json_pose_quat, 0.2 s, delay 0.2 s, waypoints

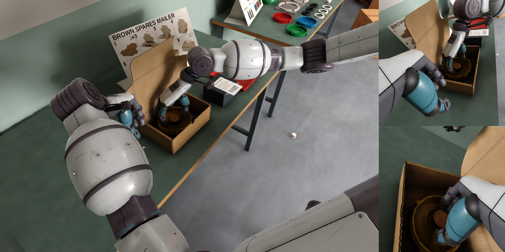R 702 49 825, -1 0 -100, 53 85 -1, 56, tips 21 20 153, 30 96 155, 5 96 154. L 673 255 965, -22 -16 -96, -59 81 0, 32, tips 21 -32 153, 30 -84 155, 6 -84 155. Base. Camera 228 577 1540, 41 -54 -74, -80 -60 0
{"right": {"position": [0.702, 0.049, 0.825], "rotation": [0.004, -0.277, -0.961, 0.003], "gripper": 0.056, "thumb": [0.021, 0.020, 0.153], "index": [0.030, 0.096, 0.155], "middle": [0.005, 0.096, 0.154]}, "left": {"position": [0.673, 0.255, 0.965], "rotation": [0.129, 0.307, -0.942, 0.042], "gripper": 0.032, "thumb": [0.021, -0.032, 0.153], "index": [0.030, -0.084, 0.155], "middle": [0.006, -0.084, 0.155]}, "base": [0.000, 0.000, 0.000]}

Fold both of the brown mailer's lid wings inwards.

{"right": {"position": [0.702, 0.046, 0.880], "rotation": [0.002, -0.277, -0.961, -0.001]}, "left": {"position": [0.673, 0.256, 0.965], "rotation": [0.129, 0.302, -0.944, 0.041], "index": [0.030, -0.084, 0.154], "middle": [0.005, -0.084, 0.155]}}
